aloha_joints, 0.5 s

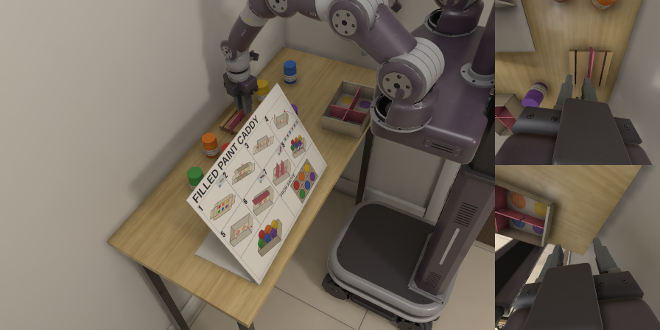R joints 15 42 -1 141 33 0 -84, 309 -253 141, -3 1 -100, 59 -81 -3, 59. L joints -7 53 24 67 1 36 87, 536 132 96, 0 -1 -100, 99 -16 0, 21. Torso joints 778. Base. Camera -81 922 969, 41 -51 -75, -84 -53 -10
[-0.116, 0.920, 0.427, 1.164, 0.010, 0.626, 1.522, 0.22, 0.253, 0.729, -0.016, 2.458, 0.585, 0.002, -1.463, 0.63, 0.778, 0.000, 0.000, 0.000]

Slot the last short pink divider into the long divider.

[-0.069, 1.035, 0.354, 1.031, 0.010, 0.716, 1.633, 0.22, 0.295, 0.766, -0.117, 2.504, 0.638, -0.002, -1.421, 0.66, 0.778, 0.000, 0.000, 0.000]
